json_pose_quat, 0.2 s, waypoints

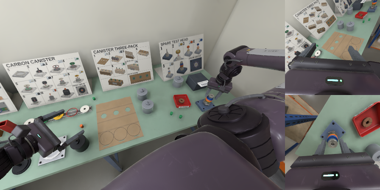R 211 -675 105, 0 0 -100, 90 44 0, 46. L 456 49 238, 37 -81 -45, -91 -22 -34, 110. Base. Camera 115 -49 654, 51 -40 -76, -61 -79 0
{"right": {"position": [0.211, -0.675, 0.105], "rotation": [0.000, -0.529, -0.849, 0.000], "gripper": 0.046}, "left": {"position": [0.456, 0.049, 0.238], "rotation": [0.193, 0.613, -0.592, 0.486], "gripper": 0.110}, "base": [0.000, 0.000, 0.000]}

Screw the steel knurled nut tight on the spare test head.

{"right": {"position": [0.212, -0.675, 0.105], "rotation": [0.001, -0.528, -0.849, 0.000], "gripper": 0.060}, "left": {"position": [0.456, 0.048, 0.238], "rotation": [0.193, 0.613, -0.592, 0.487]}}
